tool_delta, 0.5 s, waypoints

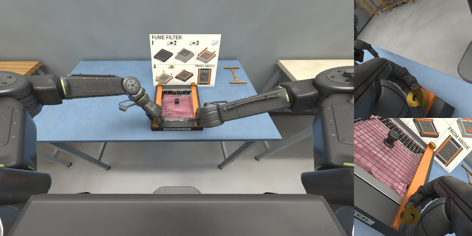R 104 489 319, -1 100 -2, 8 2 100, 20, tips 13 23 104, 20 55 105, 5 57 105, -9 36 47, -18 35 42. L -105 488 318, -1 100 1, -91 -1 40, 21, tips 12 -23 104, 20 -57 105, 5 -57 105, -9 -36 47, -18 -35 43. Base. Head 0 55. Camera 553, 0 82 57, 100 0 0

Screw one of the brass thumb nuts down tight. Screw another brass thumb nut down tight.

R498501499497500594485t500522492i498489497m500488495r500500500l501499501 L501500500502500594485t503480493i498511497m500512496r500500500l501501500 B500500500
